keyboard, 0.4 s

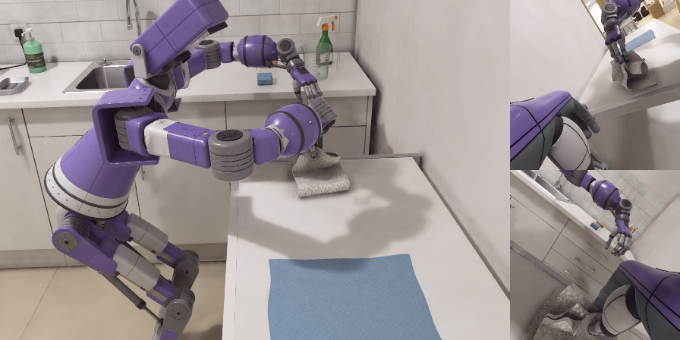R 140 621 1353, 4 97 24, 0 -24 97, 1, tips 8 37 125, 18 51 126, 2 54 127, -13 48 122. L 158 609 1702, 12 97 -23, -46 26 85, 45, tips 15 -17 124, 21 -77 125, 4 -77 125, -12 -77 121. Camera 712, -1 45 89, 100 3 0

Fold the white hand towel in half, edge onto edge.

R> d4 r32 s78 k9 q2 l1 x1
